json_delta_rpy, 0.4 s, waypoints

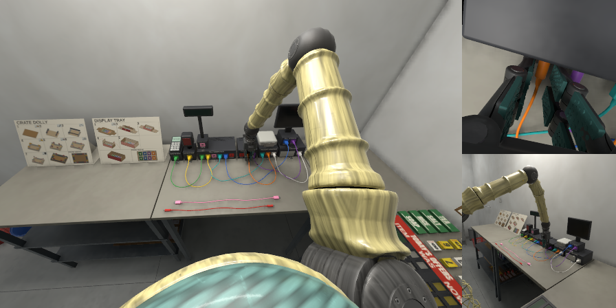R 755 -492 49, 5 -2 -100, -41 -91 0, 22. Base. Head -27 42. Camera 124 -39 762, 66 -34 -67, -46 -89 0

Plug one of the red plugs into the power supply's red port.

{"arm": {"position": {"x": -15.3, "y": 7.0, "z": 17.2}, "rotation": {"roll": 0.1, "pitch": 0.1, "yaw": -0.5}}, "base": {"forward": -0.1, "left": 0.0, "turn_left": 0.0}}
